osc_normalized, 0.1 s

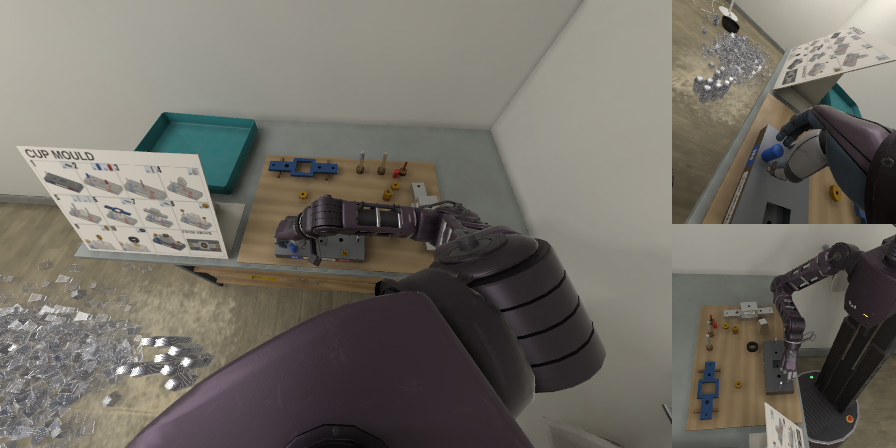R 364 -38 77, 2 0 -100, 67 74 1, 29, tips 13 19 104, 20 60 105, 5 60 106, -8 33 53, -18 33 48. Base. Head -28 62. Camera 107 -33 628, 41 -22 -88, -47 -88 0

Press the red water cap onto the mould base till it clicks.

[0.000, 0.002, 0.083, 0.000, 0.000, 0.000, 0.29, 0.000, 0.000, 0.000, 0.000, 0.000, 0.000, 0.000, 0.000, 0.000, 0.000, 0.000, 0.000, -0.001, 0.002, 0.007, 0.000, 0.000, 0.000, 0.000, 0.000]
